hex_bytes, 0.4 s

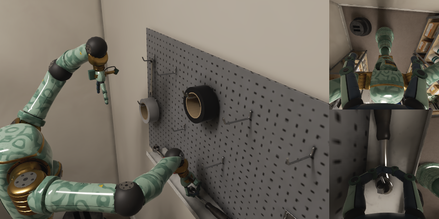R 118 714 692, 48 87 -11, -72 32 -61, 0, tips 0 -6 91, 0 1 89. L -216 397 841, 0 100 0, 48 0 -88, 83, tips 0 50 96, 0 -49 97. Camera 1896, 0 47 88, 100 0 0

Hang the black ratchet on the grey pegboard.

88A8598737D37B87CAB858008008008008008008007FF800800800800000800800800800800800
